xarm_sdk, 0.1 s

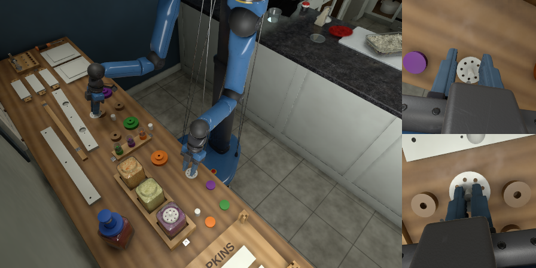R 599 -242 986, 34 -3 -94, -8 -100 0, 11. L 458 325 955, 34 8 -94, 20 -98 -1, 32. Base. Camera 804 764 1913, -43 -45 -78, -74 67 1
right.set_servo_cartesian([598.8, -242.1, 985.9, 179.9, -19.9, -4.5])
right.set_gripper_position(97)
left.set_servo_cartesian([458.1, 325.2, 955.3, -179.6, -20.1, 11.7])
left.set_gripper_position(288)
base.move(0.0, 0.0, 0.0)

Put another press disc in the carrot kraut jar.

right.set_servo_cartesian([605.5, -183.4, 997.6, 179.9, -19.9, 0.0])
right.set_gripper_position(75)
left.set_servo_cartesian([430.0, 307.7, 932.0, -179.6, -20.1, 10.7])
base.move(0.1, -0.1, 0.0)
